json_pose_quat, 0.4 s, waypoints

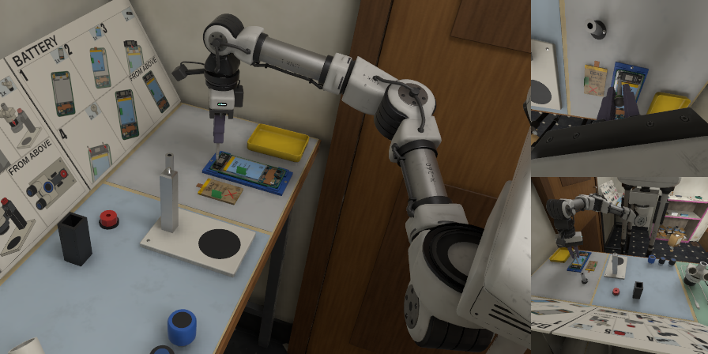R 784 -230 964, 1 0 -100, 59 -81 0, 14. Base. Camera 281 562 1577, 34 -72 -61, -86 -50 10
{"arm": {"position": [0.784, -0.230, 0.964], "rotation": [0.000, 0.951, 0.310, 0.003], "gripper": 0.014}, "base": [0.000, 0.000, 0.000]}

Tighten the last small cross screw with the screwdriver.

{"arm": {"position": [0.783, -0.230, 0.961], "rotation": [0.002, 0.988, -0.151, 0.001], "gripper": 0.000}}
